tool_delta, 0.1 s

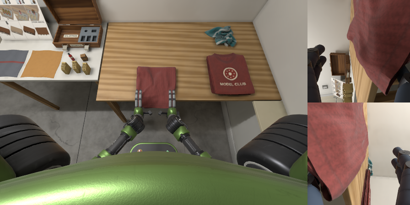R 113 852 371, 0 19 98, 0 -98 19, 126, tips 0 -72 145, 12 71 147, -12 71 147. L -94 850 373, 1 19 98, 0 98 -19, 125, tips 0 72 145, 12 -71 147, -12 -71 147. Base. Head 0 68. Camera 886, 0 93 37, 100 0 0

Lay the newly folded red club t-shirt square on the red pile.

R500505493500500500500t500500500i500499500m500499500 L500497494500500500499t500500500i500500500m500500500 E500499
